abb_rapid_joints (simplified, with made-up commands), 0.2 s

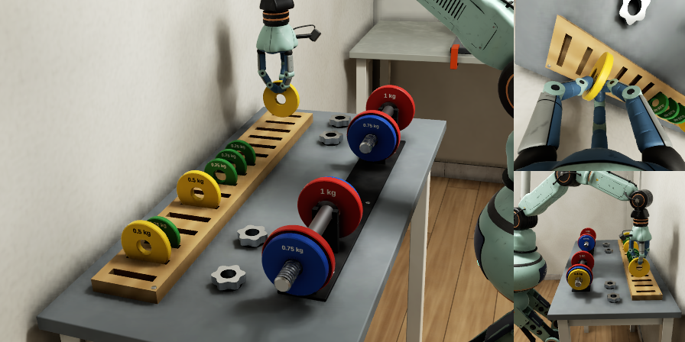R joints 28 42 63 5 68 -120, 541 -295 129, 0 1 -100, 1 100 1, 4, tips 0 -18 146, 5 4 145, -5 3 146. Torso joints 245. Base. Camera 0 1163 635, 35 -84 -42, -93 -36 -6
MoveAbsJ [28.4,41.9,62.6,5.2,67.5,-119.6], v10, fine, tool0;
g_MoveTo 4.1;
Set_thumb [0.0,-18.2,145.9];
Set_index [4.5,3.7,145.3];
Set_middle [-5.1,3.4,146.1];
Set_torso [244.7];
Set_base [0.0,0.0,0.0];

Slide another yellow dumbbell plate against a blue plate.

MoveAbsJ [26.7,36.3,71.9,5.0,64.0,-118.2], v200, fine, tool0;
g_MoveTo 31.5;
Set_thumb [0.0,10.0,128.8];
Set_index [-27.1,-15.4,114.3];
Set_middle [26.6,-14.9,114.6];
Set_base [0.1,0.0,0.0];
